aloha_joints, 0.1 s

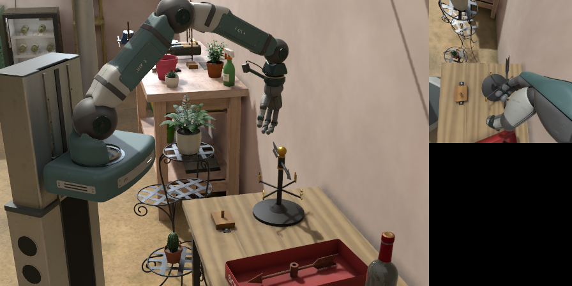R joints -50 37 80 62 -28, 404 404 330, -12 -59 -80, 17 78 -60, 44, tips 15 17 124, 24 77 126, 6 76 125. Torso joints 656. Base. Camera 776 -1085 897, -31 87 -38, 94 34 0
[-0.871, 0.650, 1.402, 1.086, -0.493, 0.46, 0.015, 0.017, 0.124, 0.024, 0.077, 0.126, 0.006, 0.076, 0.125, 0.656, 0.000, 0.000, 0.000]

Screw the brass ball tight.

[-0.869, 0.621, 1.435, 1.089, -0.494, 0.46, 0.015, 0.017, 0.124, 0.024, 0.077, 0.126, 0.006, 0.076, 0.125, 0.656, 0.000, 0.000, 0.000]
